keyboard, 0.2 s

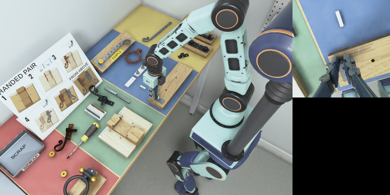R 33 1002 682, 0 100 0, 64 0 77, 13. Base. Camera 1045, 0 83 55, 100 1 0

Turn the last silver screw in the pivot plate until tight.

> a1 s2 q24
